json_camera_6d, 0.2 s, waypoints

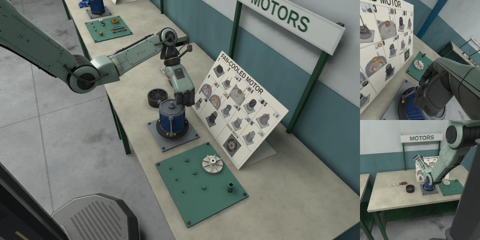R 18 -72 1027, 0 69 72, 44 65 -62, 1, tips 22 41 129, 24 71 131, 8 53 84, -13 49 74. Base. Camera 835, 0 -69 -72
{"arm": {"position": [0.018, -0.072, 1.027], "rotation": [0.897, -0.316, 0.308, 0.441, 0.650, -0.619], "gripper": 0.001, "thumb": [0.022, 0.041, 0.129], "index": [0.024, 0.071, 0.131], "middle": [0.008, 0.053, 0.084], "ring": [-0.013, 0.049, 0.074]}, "base": [0.000, 0.000, 0.000]}

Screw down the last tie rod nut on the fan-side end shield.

{"arm": {"position": [0.019, -0.071, 1.026], "rotation": [0.680, -0.531, 0.506, 0.734, 0.488, -0.473], "gripper": 0.001, "thumb": [0.023, 0.041, 0.129], "index": [0.024, 0.071, 0.130], "middle": [0.008, 0.052, 0.088], "ring": [-0.013, 0.048, 0.078]}, "base": [0.000, 0.000, 0.000]}
